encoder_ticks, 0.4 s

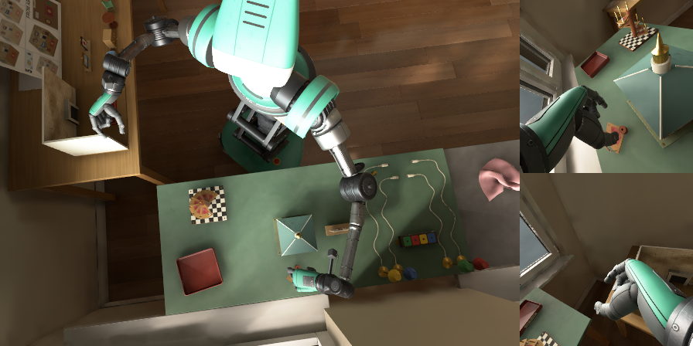R joints 19 58 13 130 55 -74 81, 515 -279 1072, 43 60 -67, 82 -57 1, 28, tips 15 17 125, 15 76 125, 6 44 74, -10 40 66, -21 39 60. L joints 37 64 -9 63 96 -88 -67, 480 520 873, -6 -5 -100, -64 77 0, 35, tips 15 -12 124, 15 -81 125, 6 -44 74, -10 -40 66, -21 -39 59. Torso joints 223. Base. Camera 447 308 2022, -14 -12 -98, -62 78 0
2261,2703,2196,3525,2675,1207,2974,28,15,17,125,15,76,125,6,44,74,-10,40,66,-21,39,60,2465,2781,1944,2767,3146,1044,1281,35,15,-12,124,15,-81,125,6,-44,74,-10,-40,66,-21,-39,59,223,0,0,2048

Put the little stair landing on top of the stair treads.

2260,2703,2197,3526,2675,1207,2973,27,15,17,125,15,76,125,7,44,74,-10,40,66,-21,39,60,2452,2741,1934,2710,3116,1096,1203,35,15,-12,124,14,-81,125,6,-44,74,-10,-40,65,-21,-39,59,223,0,0,2048
